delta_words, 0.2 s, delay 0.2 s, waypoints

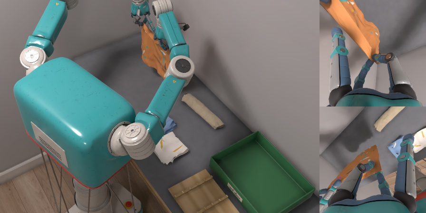R 53 1151 1333, 11 99 9, -73 14 -67, 0, tips 0 -3 124, 83 0 119, 0 9 127, -76 0 122. L -55 1153 1496, 13 99 8, -74 15 -65, 0, tips 0 7 121, 83 0 119, 0 -5 119, -75 0 122. Base. Camera 1484, 1 76 65, 100 -2 0

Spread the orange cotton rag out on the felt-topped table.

R near 1 tipaway 1t500521486i503500498m500467477r500500500 L down 1 away 1 ccw 1t500489493i502500498m500514491r499500500 B500500500
